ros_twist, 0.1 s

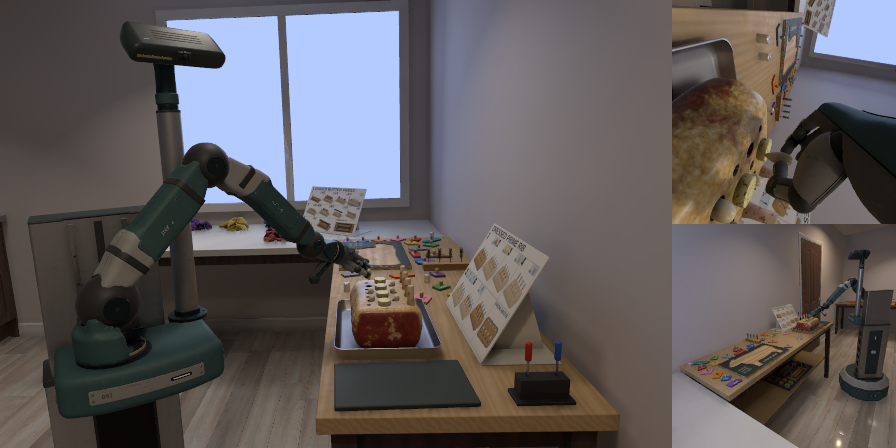R -50 700 154, 41 71 -57, -83 55 8, 3, tips 17 33 106, 18 58 108, 7 44 68. Base. Camera 1061 -60 559, -85 49 -19, 51 86 -3

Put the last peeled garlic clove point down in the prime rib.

twist: {linear: {x: 0.000, y: 0.002, z: -0.047}, angular: {x: 0.00, y: 0.00, z: 0.00}}
gripper: {position: 0.001}
thumb: {thumb_x: 0.000, thumb_y: 0.000, thumb_z: 0.000}
index: {index_x: -0.010, index_y: 0.014, index_z: 0.009}
middle: {middle_x: 0.000, middle_y: 0.000, middle_z: 0.000}
cmd_vel: {linear: {x: 0.000, y: 0.000}, angular: {z: 0.00}}
